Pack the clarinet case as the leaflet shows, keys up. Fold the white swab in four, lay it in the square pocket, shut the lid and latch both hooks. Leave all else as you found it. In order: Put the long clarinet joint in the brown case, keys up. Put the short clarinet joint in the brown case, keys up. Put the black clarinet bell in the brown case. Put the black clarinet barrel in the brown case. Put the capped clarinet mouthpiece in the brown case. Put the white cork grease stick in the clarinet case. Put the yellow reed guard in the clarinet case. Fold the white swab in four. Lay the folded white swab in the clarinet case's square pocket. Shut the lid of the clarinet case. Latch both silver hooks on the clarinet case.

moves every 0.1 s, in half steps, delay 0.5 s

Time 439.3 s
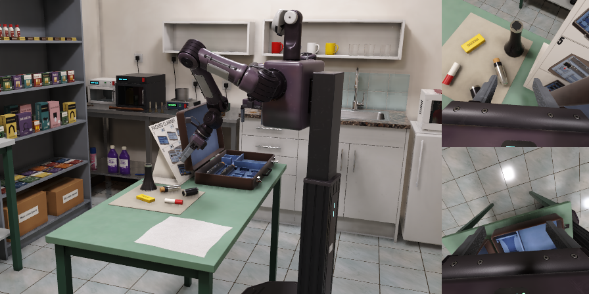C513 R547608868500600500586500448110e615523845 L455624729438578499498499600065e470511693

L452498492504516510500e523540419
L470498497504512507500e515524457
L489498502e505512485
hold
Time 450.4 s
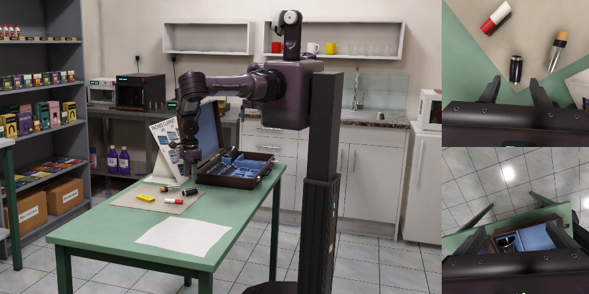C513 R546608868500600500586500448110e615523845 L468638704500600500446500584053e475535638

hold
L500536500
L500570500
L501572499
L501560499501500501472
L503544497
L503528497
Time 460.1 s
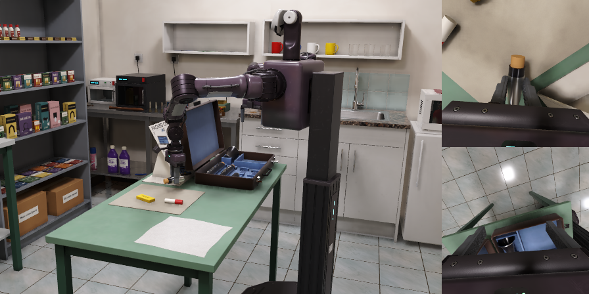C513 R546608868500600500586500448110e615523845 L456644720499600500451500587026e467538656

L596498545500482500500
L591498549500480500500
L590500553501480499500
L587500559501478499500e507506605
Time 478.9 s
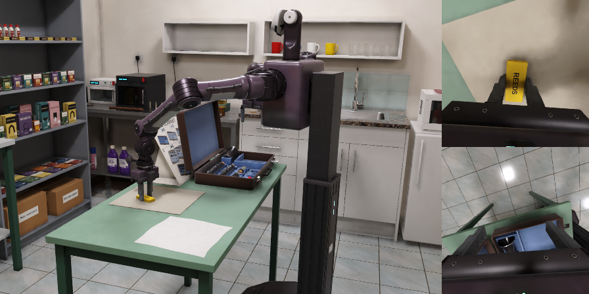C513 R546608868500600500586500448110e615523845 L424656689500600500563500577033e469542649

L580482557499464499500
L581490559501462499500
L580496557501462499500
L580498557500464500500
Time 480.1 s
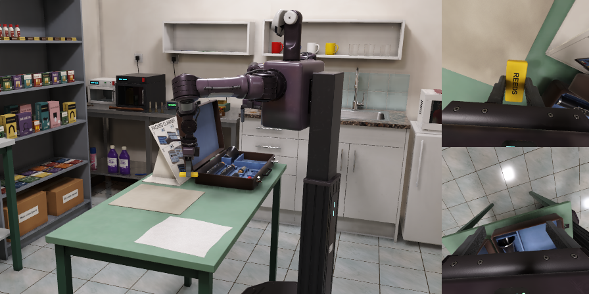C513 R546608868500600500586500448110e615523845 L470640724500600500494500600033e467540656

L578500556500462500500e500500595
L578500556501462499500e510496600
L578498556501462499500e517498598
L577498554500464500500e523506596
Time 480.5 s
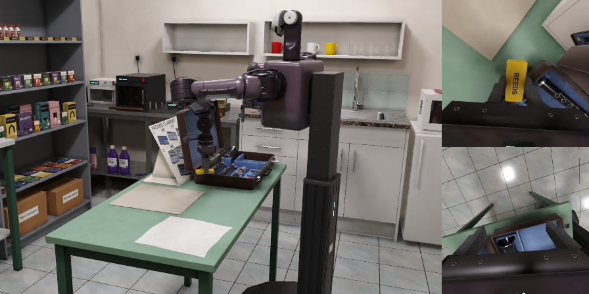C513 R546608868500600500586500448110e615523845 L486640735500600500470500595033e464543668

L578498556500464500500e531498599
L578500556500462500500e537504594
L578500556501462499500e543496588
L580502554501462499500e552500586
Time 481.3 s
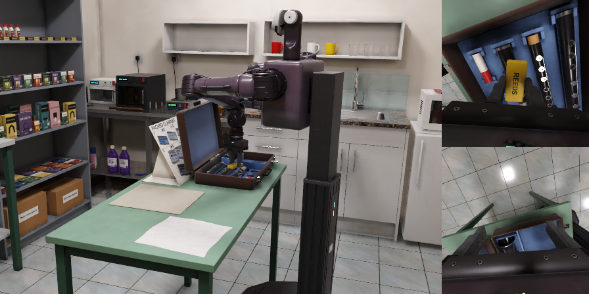C513 R547608868500600500586500448110e615523845 L521640761500600499423500564033e471543710

L528534518501486499500
L508532503
L500518497
hold
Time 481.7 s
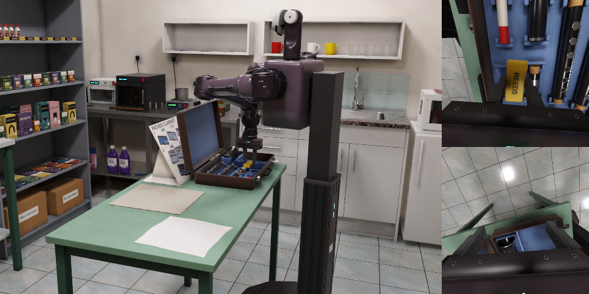C513 R547608868500600500586500448110e615522845 L538642773500600499409500541033e484546728

hold
hold
L503502497499500501500
L503508497
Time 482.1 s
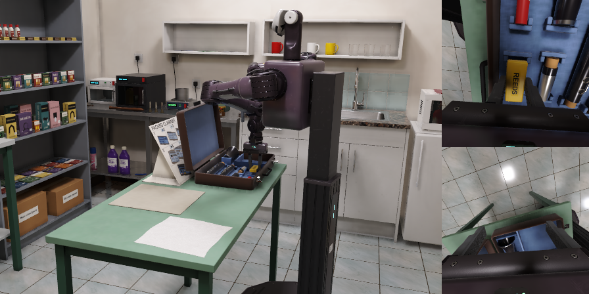C513 R546608868500600500586500448110e615523845 L543649777500600500405500532033e491551733

L502514496
L500516497501500501510
L500516497501500501504
L500514497
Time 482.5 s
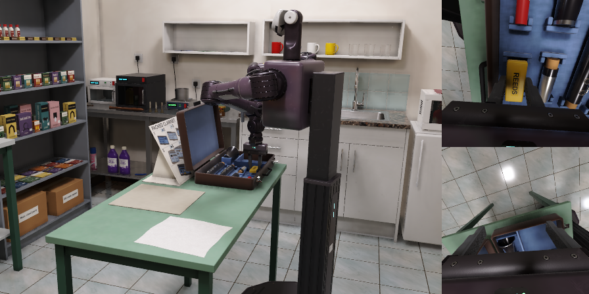C513 R547608868500600500586500448110e615523845 L543650777500600500405500533033e491552734

hold
hold
hold
hold
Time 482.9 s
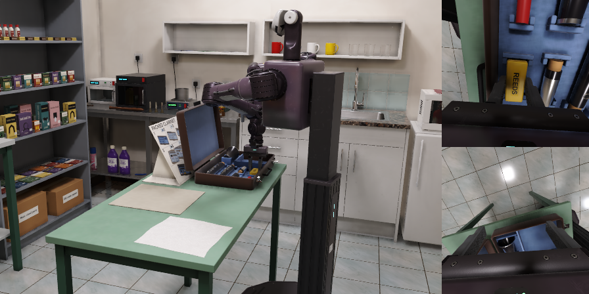C513 R546608868500600500586500448110e615523845 L543653777499600500405499533033e492553734

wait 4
L499500496
hold
hold
hold
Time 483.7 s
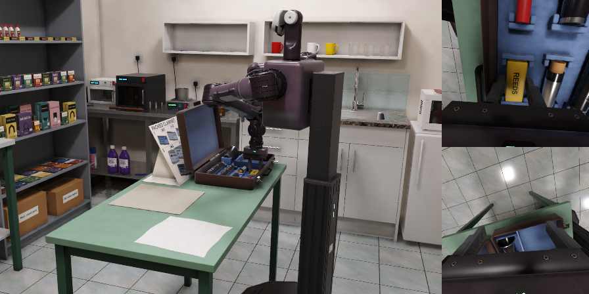C513 R547608868500600500586500448110e615523845 L543654777499600500405499533037e492554734

R494500476500500500460 L500470497
R487504450500500500460 L497440494500502500523
R478506423500500500460 L481426482e474454486
R470508405 L463426466500504500500e459426473
R466510395500500500465 L443436452500506500500e451422458
R468512394 L432448443499506499500e453426446
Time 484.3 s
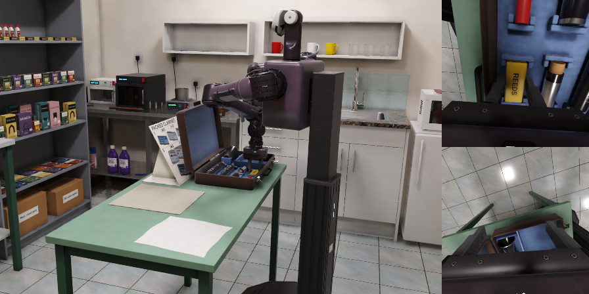C513 R546608868500600500586500448110e615523845 L543655777499600500405499533037e492554734

R468512397 L429454440499506499500e453434434
R469512398 L427458442500508500500
R470512397 L427460442500508500500
R469510398e424482494 L426462443500508500500
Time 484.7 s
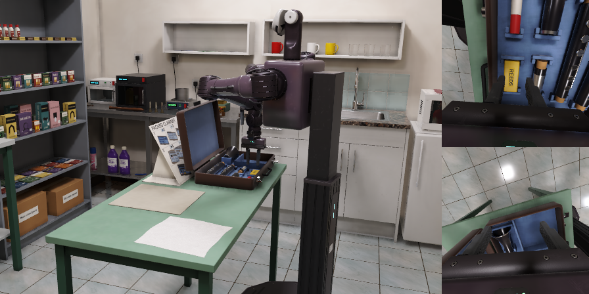C513 R541610850500600500586500448073e610521846 L537638772499600500406499535050e483540728

R468510397e416482488 L422466444500510500500
R468512397e412488483 L420470446499510501500
R470512402e413494479 L423474449499510501500
R473508411e418496475 L427478453500510500500
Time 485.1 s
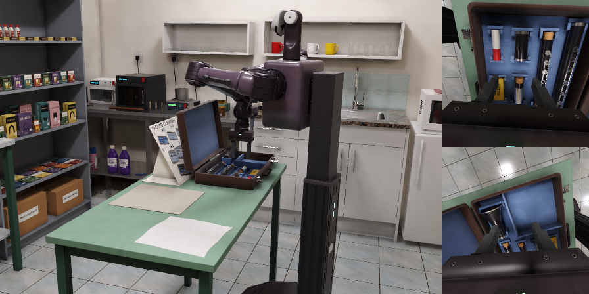C513 R534613831500600500586500448060e601518846 L523629761500600500408500539060e475529715

R478508425e430502477 L441482462500508500500
R485506443e447504481 L457486471499506501500
R494502470e474500489 L478494485
L494498497
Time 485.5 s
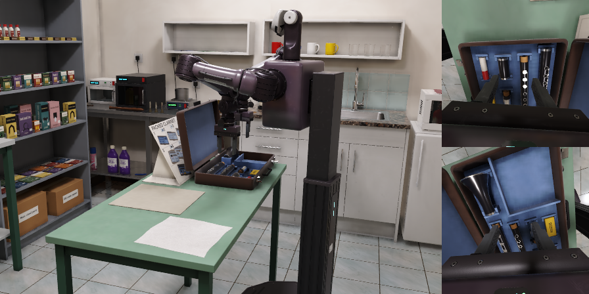C513 R527616808500600500586500448060e583515843 L505622750500600500411500546060e467523694

L501498501500500500500
hold
L503500500
hold
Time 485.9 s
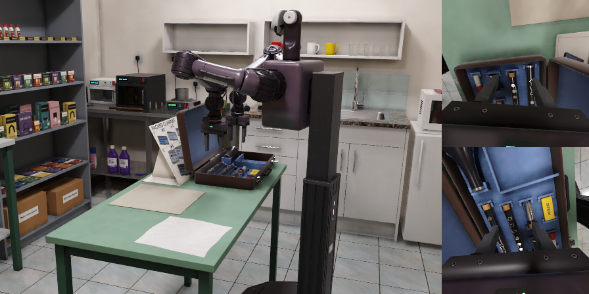C513 R521618792501600500586500448060e567515838 L492618741500600500414500551060e466519679

hold
hold
hold
hold
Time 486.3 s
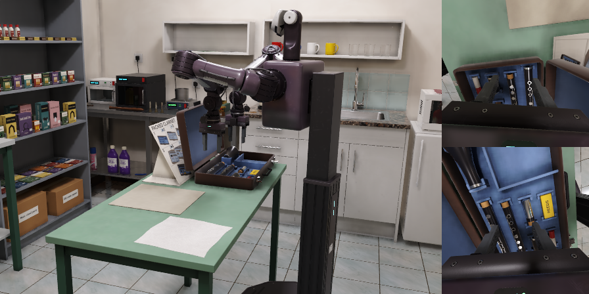C513 R521618791500600500586500448060e567514838 L491618741500600500414500552060e466519678

B500502500
B498506501
B494512502
B491519503
B488526504
B485532505
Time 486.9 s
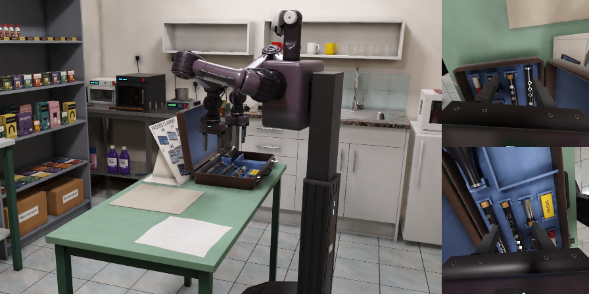C513 R521618791500600500586500448060e567514838 L491618741500600500414500552060e466519678

B482537506
B480541507
B478546508
B476550508
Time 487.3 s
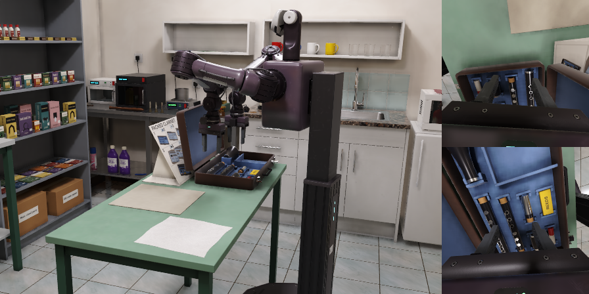C513 R520618786500600500586500449060e565514833 L490618736500600499414500551060e466519672

B475554508
L502500496 B473558509
B471560510
B470562510
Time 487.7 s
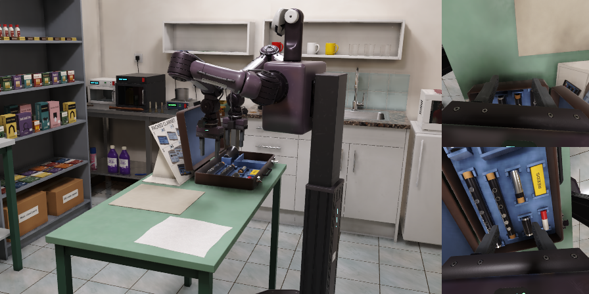C513 R517618767500600500587500450060e561514815 L488618716500600500413500549060e465519653

B470563510
B470564511
B469564511
B470563510
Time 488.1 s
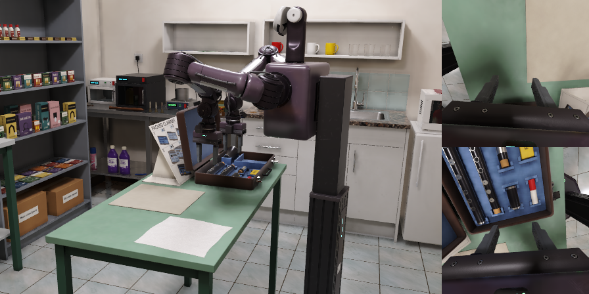C513 R513618739500600500588500453060e556514788 L486618688500600500412500547060e464519624

B471562510
L503498500 B471560510
B472558509
B474554508
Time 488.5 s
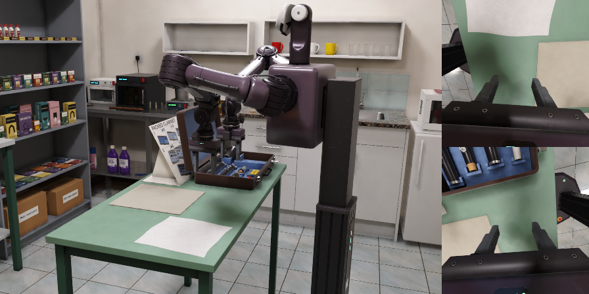C513 R509618706500600500590500455060e551514756 L484618654500600500410500544060e464519589

B476550508
B478546508
B481542507
B483537506
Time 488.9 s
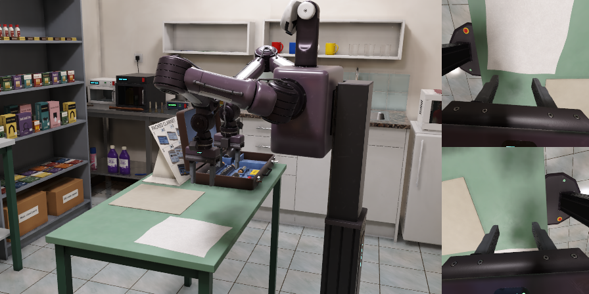C513 R507618673500600500591500458060e547514725 L483618620500600500409500542060e465519555

B485531505
R503500503 B488525504
B491519503
B494513502
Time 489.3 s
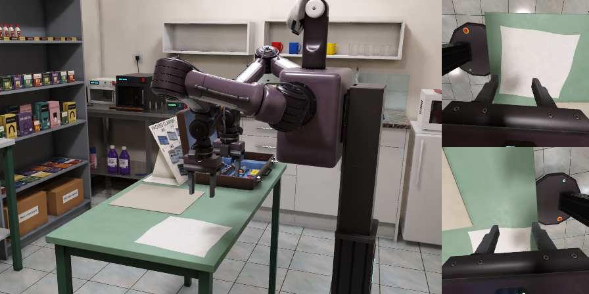C513 R506618643500600500592500461060e544514694 L483618589500600500408500539060e467519522

B497506501
hold
hold
hold
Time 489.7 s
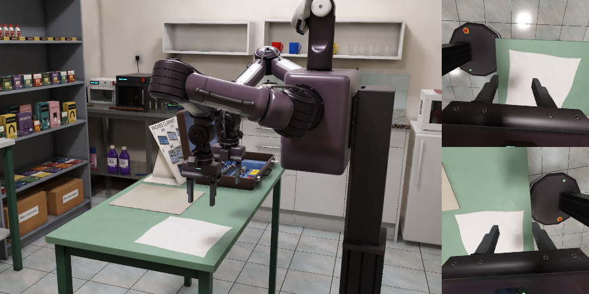C513 R505618629500600500593500462060e543514683 L483618575500600500407500538060e468519510

hold
hold
hold
hold
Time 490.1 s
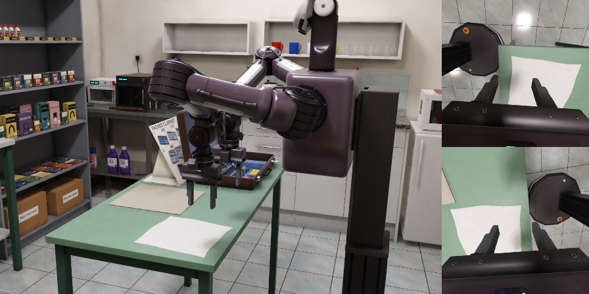C513 R505618625500600500593500462060e543514679 L483618571500600500407500537060e469519506

hold
R499502501500500500493 L497502503500500500493
R476514506 L477514513
R450528513500502500493 L455528525500502500493
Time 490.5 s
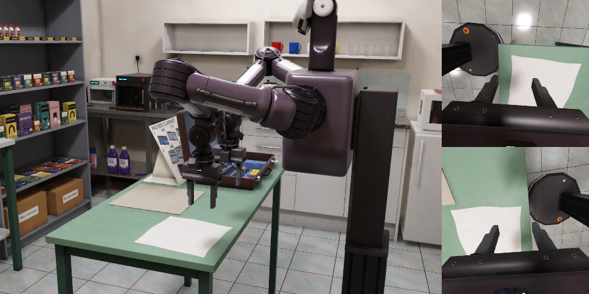C513 R505618625500600500593500462060e543514679 L483618571500600500407500537060e469519506

R431538520499502499500 L435538533499502499500
R421544523 L426544538
R420546522500502500493e455526468 L425544542501502499493e494524549
R423544522500502500500e453526464 L426544541e498522557
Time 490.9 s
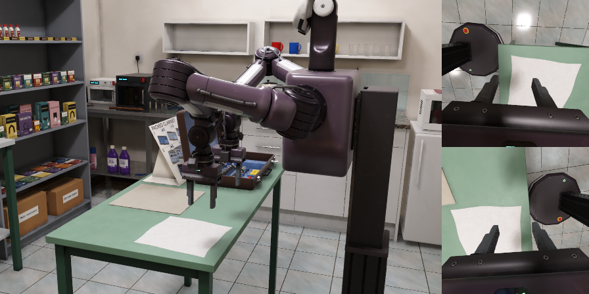C513 R504619626500600500593500462060e542515678 L482619572500600500407500537060e468520507

R421542521e455534463 L426542541500502500500
R421544521500502500500e454542458 L428544539
R420544522e454546453 L425544539500502500493
R420544525500502500500e457556450 L425544539
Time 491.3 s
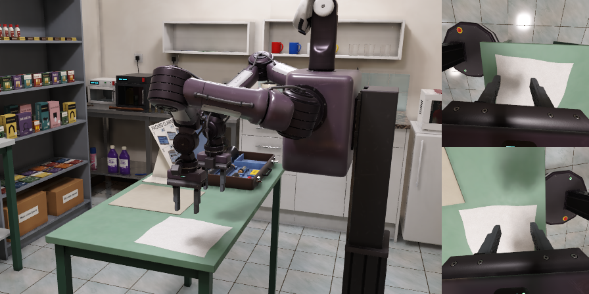C513 R490626630501600499592498462053e536520675 L470626579501600499408501538053e467525513

R423544522500502500494e457564444 L428544539
R428546520500502500500e455564430 L432544538500502500500
R450552513e467568435 L451552526
R476558506e482570451 L475558515e534576555
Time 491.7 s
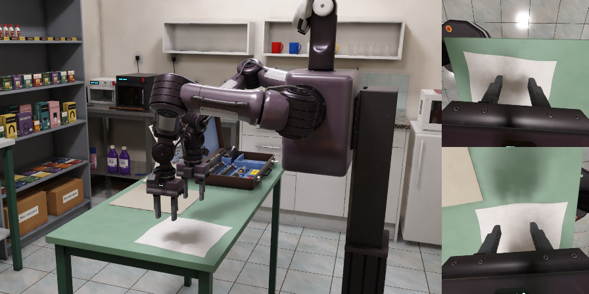C513 R472637635502600499592497460053e526527667 L453636588502600499408503540046e467530526

R496548501e492556467 L494550503e525566534
R503530500e495538477 L503532497e519542521
R503514500 L503514497
R504504499
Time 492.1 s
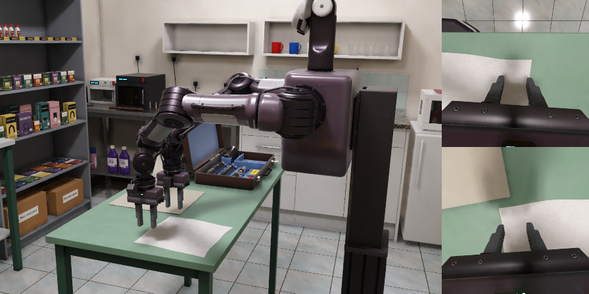C513 R453649640504600499591496459040e515543652 L435648598504600498409504541040e472544546

hold
hold
R504502499499500499493 L504502496500500500493
hold
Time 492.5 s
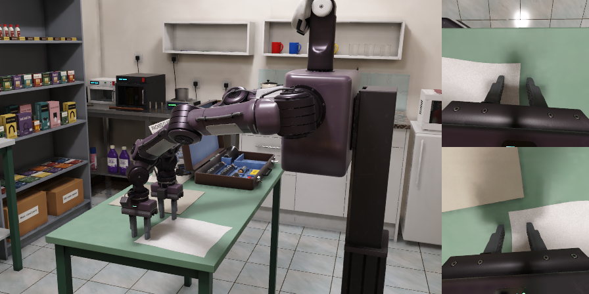C513 R451658641503600499591496459039e515550648 L433658599503600498409504541039e475552550

R504502499500500500493
hold
R507502499499500499493
L506502495499500499493
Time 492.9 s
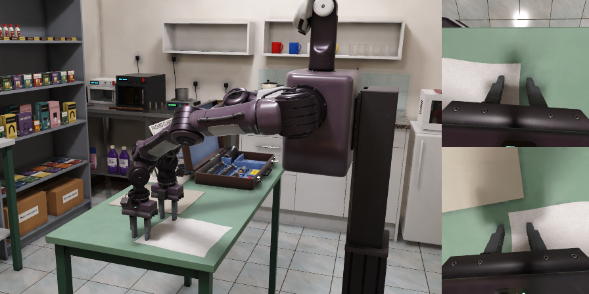C513 R451658641503600499591497459039e515550648 L433658599503600498409503541039e476553550

R504502499501500499493
L506502495500500500493
R504502499500500500493
L504502496500500500493
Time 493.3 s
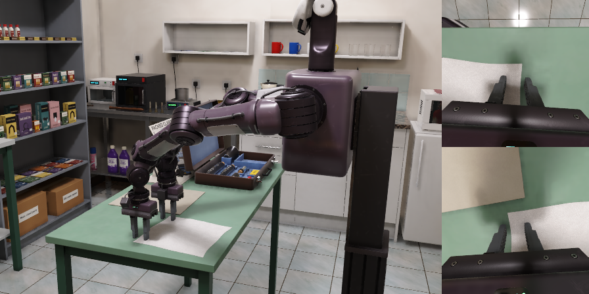C513 R451658641502600499591497459027e515550649 L433658599502600499409503541032e475552550

R506502500500500500496
L503502497500500500496
R503502500500500500497
L504502496500498500497
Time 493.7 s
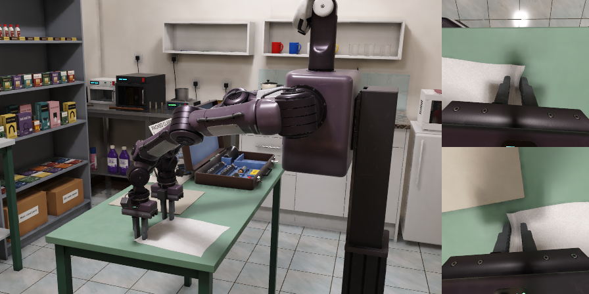C513 R451658641503600499591497459013e514550648 L433658599503600499409503542018e475552550

L504502496
hold
R506504500500500500497
hold
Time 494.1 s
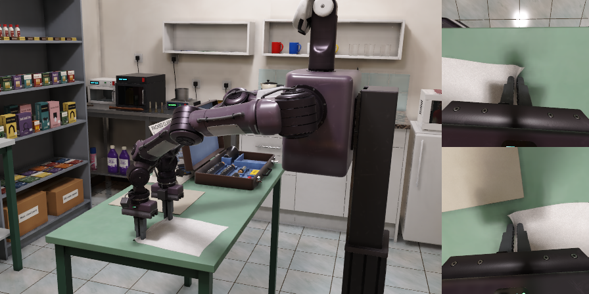C513 R451658641503600499591496459002e515550648 L433658599503600499409503542005e475552550

hold
R517480495503502503500 L517480489500500503500
R532456487504502507500 L530456483503500506500
R540432482505500512500 L541432479507500510500
R552424477507500513500 L551424475507500513500
R559428476508500517500 L558428474508500517500
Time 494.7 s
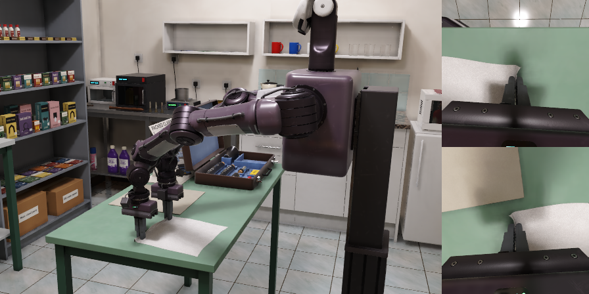C513 R451658641503600498591496460002e515550648 L433658599503600499409503541002e475552550

R565442473508500520500 L564442472508500520500
R571466468510500523500e534470537 L571466468510500523500e494472437
R575492466513500526500 L575490466510500526500
R572520466513498526500 L572520466512502527500
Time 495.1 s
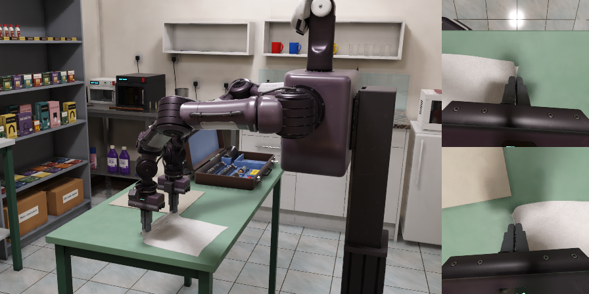C513 R458648638497600502591504459002e519543660 L439648596497600502409496541002e469544537

R565542470512500525500 L565542470513502526500
R559548473510500523500 L558550474510500523500
R556548476510500520500e484540482 L556548476508500520500e501538513
R555544477508500517500e481540477 L555544477508500517500e502534514
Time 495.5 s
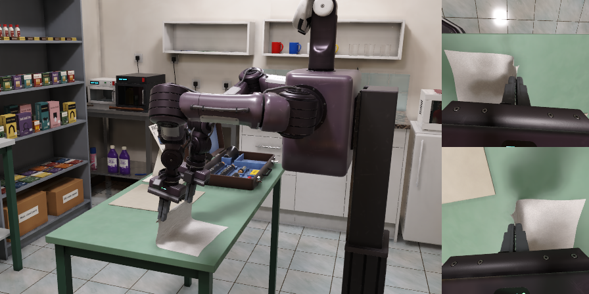C513 R472637632480597509589522460002e529533672 L453637590480598509411478540002e466534519

R552540477506500516500 L550538478508500514500e504538510
R542532481507500513500 L542532481507500513500e504544499
R529524487505500509512e498542489 L530524486504500510512e506546489
R514512492e506528500 L514514492e505528490
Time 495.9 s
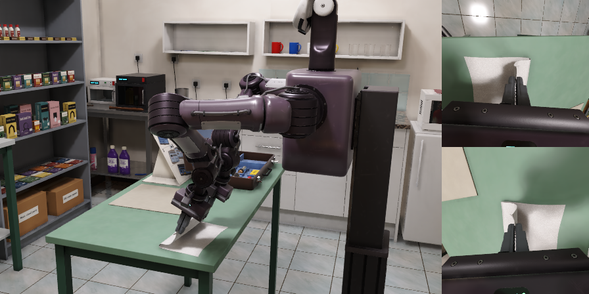C513 R487647624461590518582543463002e529541672 L468647583461590518418457537002e466542515

R506504497501500501500
hold
hold
hold
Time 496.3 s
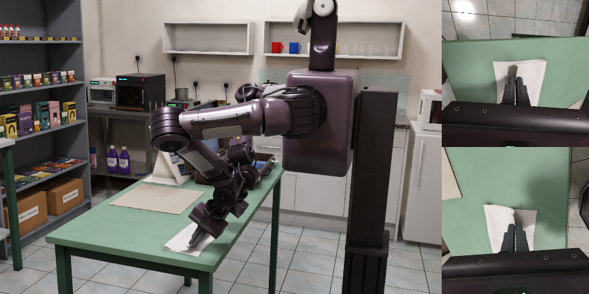C513 R496654621453586522578552465002e526548668 L477654579453585522422448535002e466548516

R503494497 L504494499
R516470491500498500500 L516472491
R526448481500494497540 L525446483499502501540
R518448472503484492540 L511428468493512501540
